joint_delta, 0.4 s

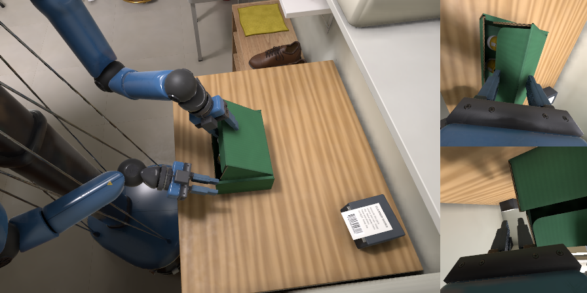R joints -35 -30 114 -68 -43 81, 420 -147 123, 94 -11 -33, 14 99 6, 20. L joints -35 3 118 -15 -99 -59, 463 18 167, 44 1 -90, 90 2 44, 56. Torso joints 794. Base. Camera 460 -423 868, -2 48 -88, 100 -4 -4

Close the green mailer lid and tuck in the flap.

R675504574856507198500 L474443484466602545504 B500500500
